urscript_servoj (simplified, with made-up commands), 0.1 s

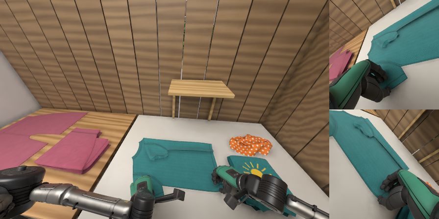R joints 22 69 -48 130 32 -51 40, 385 -174 816, 0 1 -100, 91 42 0, 16, tips 15 32 125, 21 63 125, 4 63 125, -13 64 121, -28 65 109. L joints 52 46 -92 137 11 -106 112, 308 113 816, 0 0 -100, -90 -43 0, 19, tips 15 -30 124, 21 -63 125, 4 -63 125, -12 -63 122, -28 -65 110. Torso joints 269. Base. Camera 134 14 1344, 83 13 -54, 15 -99 -1
right: servoj([0.3856, 1.1986, -0.8458, 2.2765, 0.5592, -0.8819, 0.6938])
right: rq_move(212)
right: set_thumb([0.015, 0.032, 0.125])
right: set_index([0.021, 0.063, 0.125])
right: set_middle([0.004, 0.063, 0.125])
right: set_ring([-0.013, 0.064, 0.121])
right: set_little([-0.028, 0.065, 0.109])
left: servoj([0.9020, 0.8010, -1.6095, 2.3973, 0.1865, -1.8530, 1.9612])
left: rq_move(206)
left: set_thumb([0.015, -0.030, 0.124])
left: set_index([0.021, -0.063, 0.125])
left: set_middle([0.004, -0.063, 0.125])
left: set_ring([-0.012, -0.063, 0.122])
left: set_little([-0.028, -0.065, 0.110])
set_torso([0.269])
set_base([0.000, 0.000, 0.0000])

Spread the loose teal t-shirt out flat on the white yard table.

right: servoj([0.3938, 1.1813, -0.8496, 2.2627, 0.5632, -0.8915, 0.6836])
right: rq_move(232)
right: set_thumb([0.015, 0.036, 0.125])
right: set_index([0.021, 0.058, 0.125])
right: set_middle([0.004, 0.059, 0.125])
right: set_ring([-0.013, 0.060, 0.121])
right: set_little([-0.028, 0.061, 0.109])
left: servoj([0.9037, 0.8049, -1.6061, 2.3866, 0.1903, -1.8395, 1.9553])
left: rq_move(223)
left: set_thumb([0.015, -0.032, 0.124])
left: set_index([0.021, -0.059, 0.125])
left: set_middle([0.004, -0.059, 0.125])
left: set_ring([-0.012, -0.058, 0.122])
left: set_little([-0.028, -0.059, 0.110])
set_base([0.000, 0.000, -0.0006])
